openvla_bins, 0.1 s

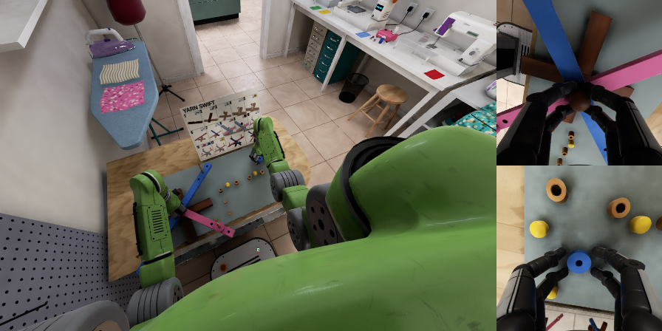R 66 -42 945, 0 51 86, -78 54 -33, 36, tips 18 -26 146, 18 26 146, -18 26 147, -18 -26 147. L -301 187 715, 1 51 86, -69 -62 37, 7, tips 18 12 146, 18 -11 146, -18 -9 145, -18 10 146. Base. Camera 814, 0 -51 -86

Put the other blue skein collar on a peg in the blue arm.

128 128 128 128 128 128 70 128 129 128 128 126 128 128 126 128 128 130 128 128 128 128 128 128 128 0 128 127 128 128 129 128 128 128 128 128 127 127 128 128 128
